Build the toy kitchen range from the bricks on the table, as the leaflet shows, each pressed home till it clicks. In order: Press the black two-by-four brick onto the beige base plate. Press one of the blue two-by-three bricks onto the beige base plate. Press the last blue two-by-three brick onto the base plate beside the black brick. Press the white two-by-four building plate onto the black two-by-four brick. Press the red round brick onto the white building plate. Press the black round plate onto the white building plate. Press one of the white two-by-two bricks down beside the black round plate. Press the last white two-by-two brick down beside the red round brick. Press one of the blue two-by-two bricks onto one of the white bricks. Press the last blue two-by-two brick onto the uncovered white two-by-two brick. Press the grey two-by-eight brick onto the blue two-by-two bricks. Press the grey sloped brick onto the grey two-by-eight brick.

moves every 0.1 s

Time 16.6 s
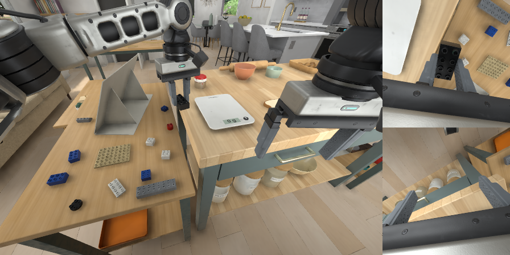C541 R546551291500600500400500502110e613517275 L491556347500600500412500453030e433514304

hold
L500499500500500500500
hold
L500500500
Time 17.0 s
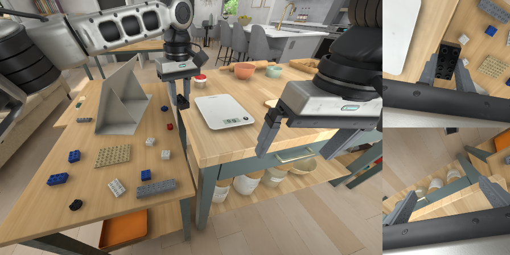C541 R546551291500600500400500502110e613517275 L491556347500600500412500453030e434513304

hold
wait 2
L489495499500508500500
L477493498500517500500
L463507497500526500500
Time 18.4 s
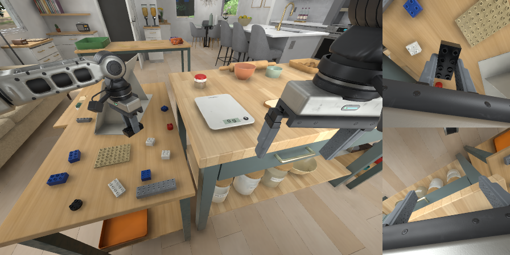C541 R546551291500600500400500502110e613517275 L445584343501600500422501563030e396530289

L450538496501536501500e475512476
L452539496500535500500e479509478
L457539497500532500500
L470535498500522500500
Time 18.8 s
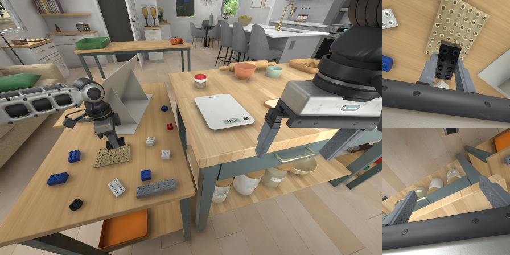C541 R546551291500600500400500502110e613517276 L426598341500600499458501591030e387535280

L484528499501512500500
L494516500501506500500
L498505500
hold
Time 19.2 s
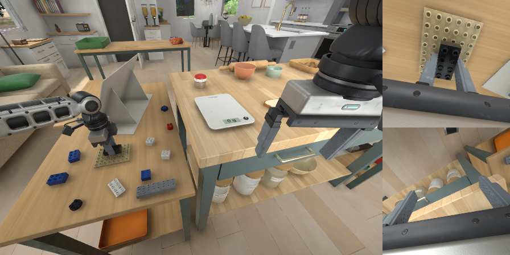C541 R546551291500600500400500502110e613517275 L420608341500600500474500597030e386538279

hold
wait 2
L498500499
L496501498
L496503498
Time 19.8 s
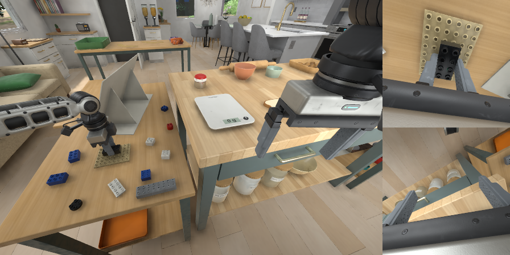C541 R546551291500600500400500502110e613517275 L419608340500600500474500596030e385538278

L499505499
L500506500
L500506500
L500507500
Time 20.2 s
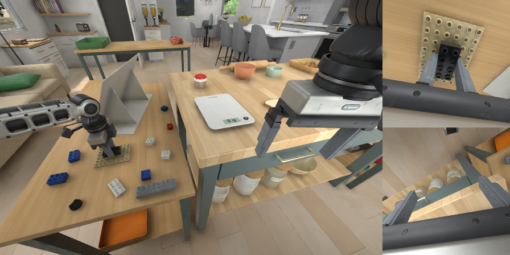C541 R546551291500600500400500502110e613517275 L419610340500600500474500596030e385539278

L500508500
L500510500
L500514500
L500515500
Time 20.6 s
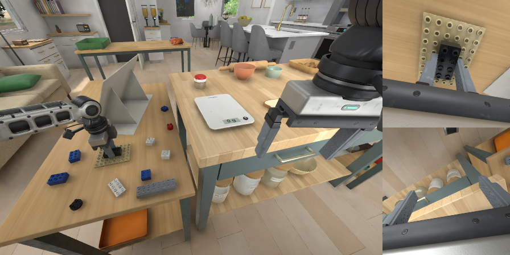C541 R546551291500600500400500502110e613517276 L419611340500600500474500596030e385540279

hold
hold
L500507500
L500502500
L500500500
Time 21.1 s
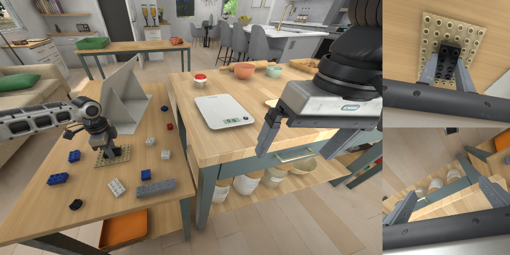C541 R546551291500600500400500502110e613517276 L419612340500600500474500596030e386539278

L500500500499500500518
hold
hold
L500499500
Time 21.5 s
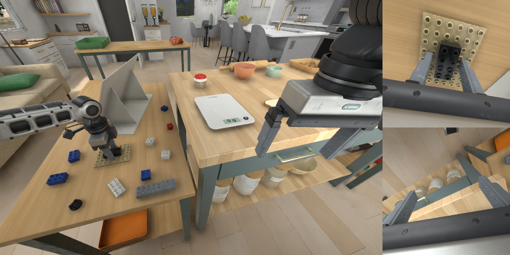C541 R546550291500600500400500502110e613517275 L419612340500600500474501596048e386539278

L500497500
L499486500
L495476500501499500516
L478474498501496500500
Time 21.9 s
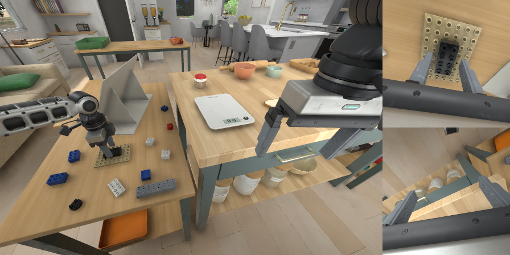C541 R546550291500600500400500502110e613517275 L418608340500600500474500596048e385538277

L460479496500493500500
L448487495499492500500e486491479
L445494495500491500500
L446499495500490500500
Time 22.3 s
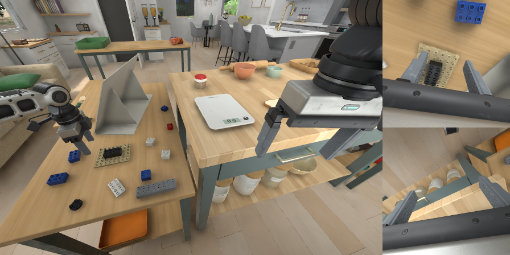C541 R546551291500600500400500502110e613517275 L398600338500600500462500593064e379535269

L449502495500491500500
L462506496500494500500
L476509497500496501500
L489506499
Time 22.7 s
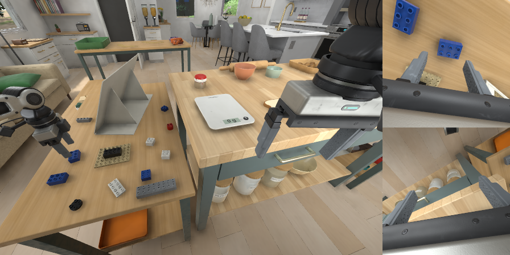C541 R546551291500600500400500502110e613517275 L383602336501600500454500589064e377536265

L496503500
hold
hold
L500510501
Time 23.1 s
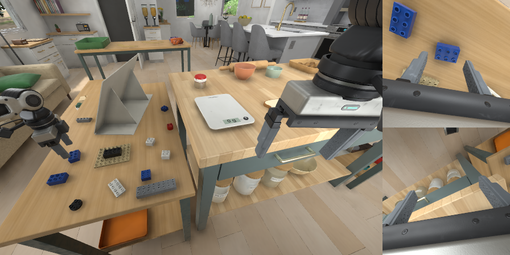C541 R546551291500600500400500502110e613517275 L381603336500600500453500588064e377536265

L499520503
L499524502
L500520501
L500513500
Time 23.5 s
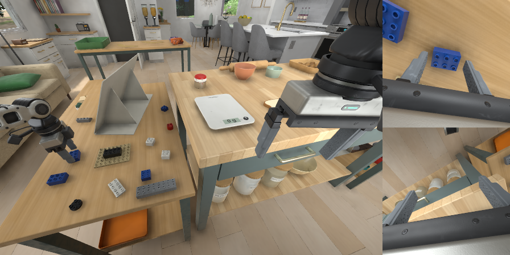C541 R546551291500600500400500502110e613517275 L380612337500600500453500588064e378539267

L500507500
hold
hold
L500500500500500500460
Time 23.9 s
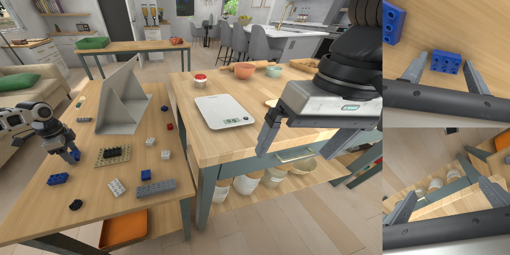C541 R546551291500600500400500502110e613517275 L380613337500600500453500588064e379539267

L500500500500500500460
L500500500500500500460
L500500500500500500490
L501498500500500500490
L504488500500501500490
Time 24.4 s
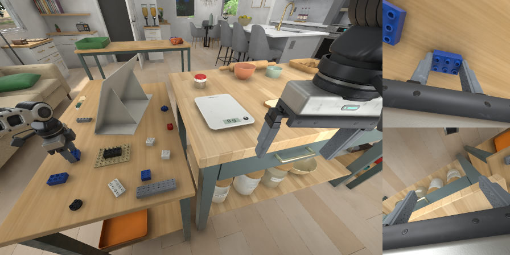C541 R546551291500600500400500502110e613517275 L380613337500600500453500588046e379539267

L510477501500502500500
L525475502500506500500e500489503
L541479503500510500500
L550486504500512500500
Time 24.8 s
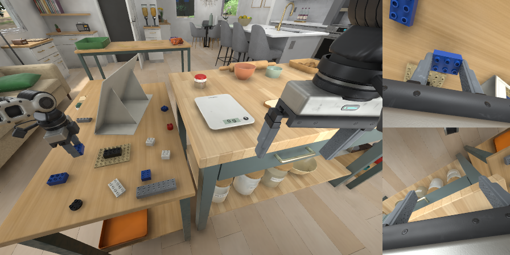C541 R546551291500600500400500502110e613517275 L391604338499600500461499592046e379536267

L548493503499512499500
L536502502499509499500
L521509501500505500500
L509508501
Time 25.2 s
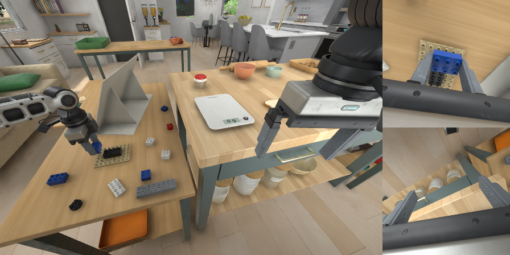C541 R546551291500600500400500502110e613517275 L406604339500600500473500596046e381536272

hold
L500500500500500499500
hold
hold
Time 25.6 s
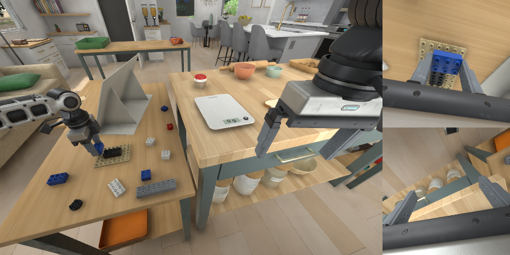C541 R546551291500600500400500502110e613517275 L407605339500600500473500596046e381537272

L499501500500501500500
L498502500
L498506499
L499510499
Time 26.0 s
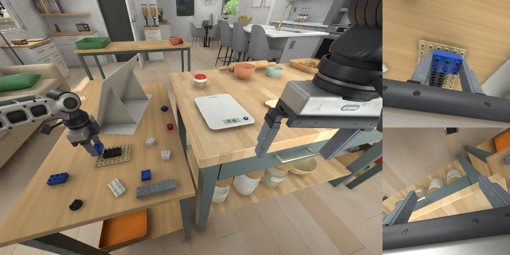C541 R546551291500600500400500502110e613517275 L406606339500600500474500597046e381537272

L501512500
L502510501
L501508500
L500506500
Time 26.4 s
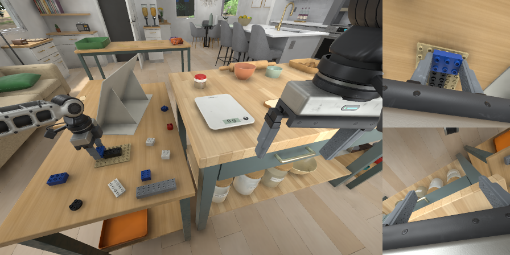C541 R546551291500600500400500502110e613517275 L407610339500600500474500597046e382539273

L500507500
L500508500
L500510500
L500513500
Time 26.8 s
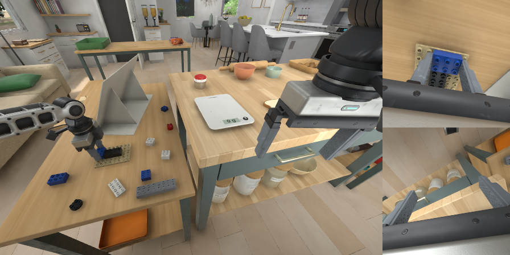C541 R546551291500600500400500502110e613517276 L406612339500600500474500597046e382539273

L500512500
hold
hold
L500506500
L500502500
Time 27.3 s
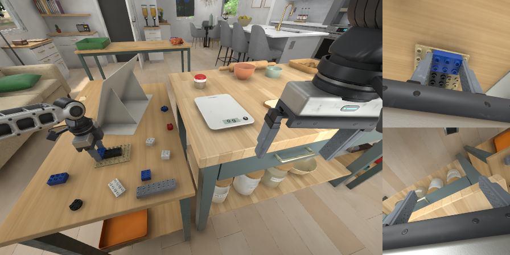C541 R546551291500600500400500502110e613517276 L406612339500600500474500597046e382539273

L500500500
L500500500500500500518
hold
hold
hold
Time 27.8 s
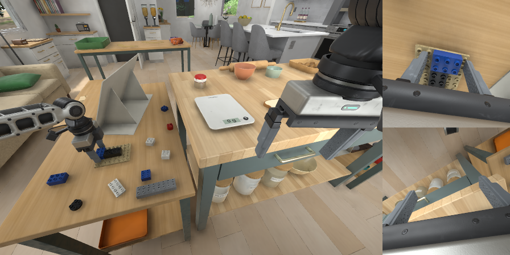C541 R546551291500600500400500502110e613517275 L407612339500600500474500597064e382539273

L500497500
L499485499499498501500
L497474496499494501500e496487496
L491475489499482502500
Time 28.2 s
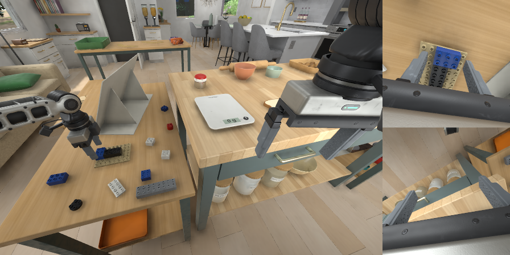C541 R546550291500600500400500502110e613517275 L405604337499600499468500595064e381536272

L484482481499469503500
L480490477498463503500
L479494477497461503500
L480497477496461503500
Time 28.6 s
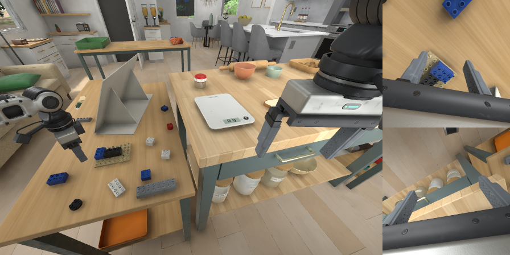C541 R546550291500600500400500502110e613517275 L397600328496600495423500564064e377534264

L480499477496461503500
L480500477496461502500
L480500477496461501500
L481501477495462501500
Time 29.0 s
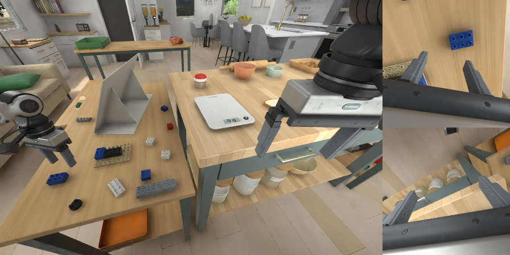C541 R546550291500600500400500502110e613517275 L389600318499599487401500512064e374534257

L482503479495464500500
L486506483497472500500
L490507488498481500500
L495505494499491500500
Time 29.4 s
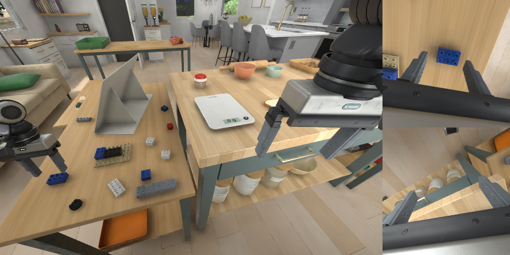C541 R546550291500600500400500502110e613517276 L384602312504598483403500475064e372534251

L498502499500497500500
hold
hold
L498504500500501500500
L496508500
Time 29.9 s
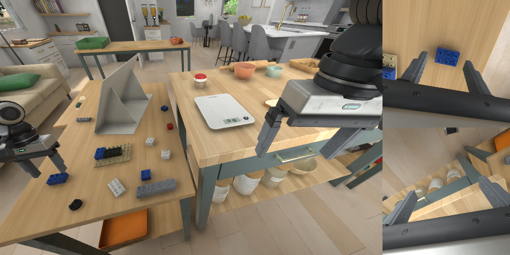C541 R546550291500600500400500502110e613517275 L383603312504599484403500474064e372534250

L497512500499501500500
L499514500500501500500
L499517500e500498504
L499518500e502501505
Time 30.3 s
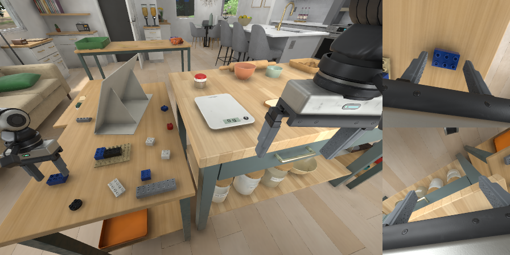C541 R546550291500600500400500502110e613517275 L382609311504598483403500476064e372535252

L500512501e501502504
L500507499500500500460
L500502500500500500460
L500500500500500500460
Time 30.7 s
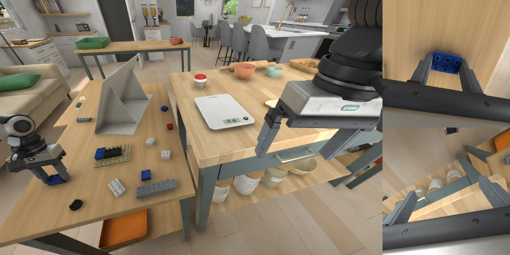C541 R546551291500600500400500502110e613517275 L382613311504598483403500476046e373536253

L500500500500500500490
L501498501500500500490
L503486502500497500490
L509473506500492500500
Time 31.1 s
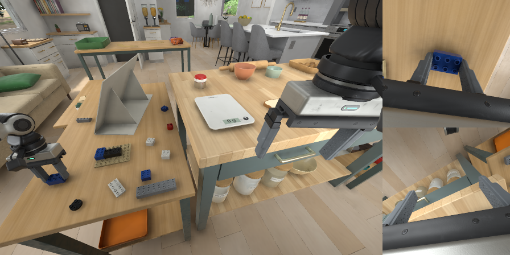C541 R546551291500600500400500502110e613517275 L383611312505598483403500474046e373535252

L522473515500480500500
L535480524500468500500
L541489528499462500500
L542494529500460499500
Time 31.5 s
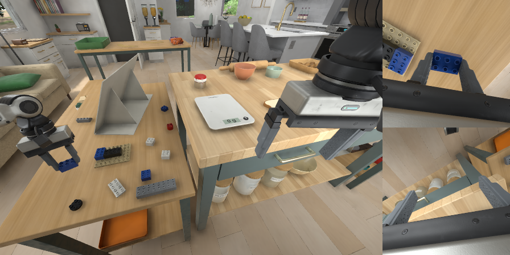C541 R546551291500600500400500502110e613517275 L395602321510599486422499438046e375535259

L542497529500459499500e510499524
L542496529500460500500
L542496529500460500500
L542497528501460500500
